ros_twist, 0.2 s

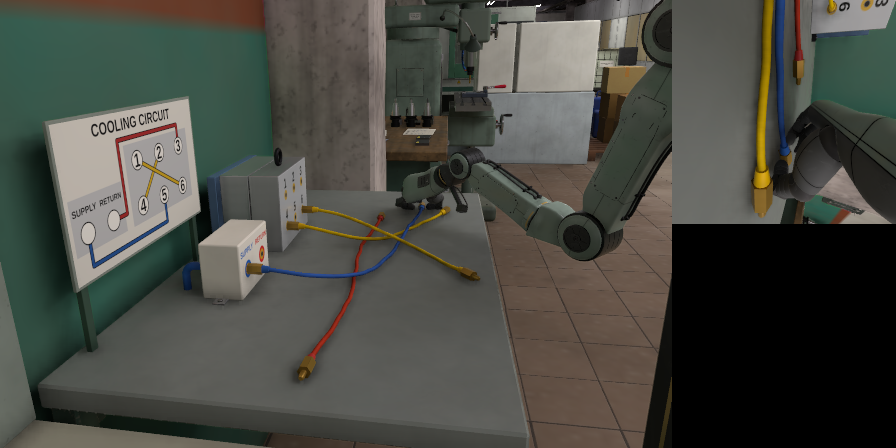R 701 219 846, 70 -34 -63, 41 91 -3, 16, tips 22 31 129, 23 80 130, 8 52 89, -13 48 79. Base. Camera -711 792 1277, 93 -21 -30, -23 -97 -3

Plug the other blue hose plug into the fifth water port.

twist: {linear: {x: -0.003, y: -0.001, z: 0.001}, angular: {x: 0.00, y: 0.00, z: 0.00}}
gripper: {position: 0.012}
thumb: {thumb_x: 0.000, thumb_y: 0.015, thumb_z: 0.000}
index: {index_x: 0.002, index_y: -0.014, index_z: 0.000}
middle: {middle_x: 0.000, middle_y: 0.000, middle_z: 0.000}
ring: {ring_x: 0.000, ring_y: 0.000, ring_z: 0.000}
cmd_vel: {linear: {x: 0.000, y: 0.000}, angular: {z: 0.00}}
